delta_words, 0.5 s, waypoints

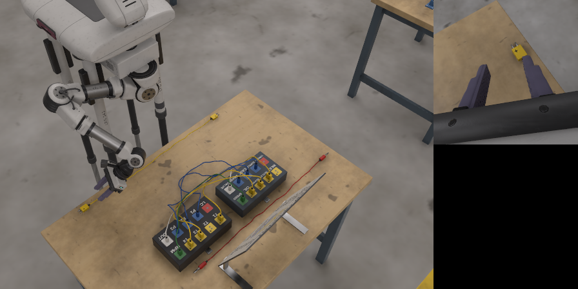R -447 1534 1014, -71 64 -30, -41 -3 91, 46. Base. Camera 1649, 1 77 64, 100 -1 0

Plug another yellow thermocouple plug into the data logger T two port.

R left 51 down 68 away 9 tipnear 3 tipleft 4 B500500500
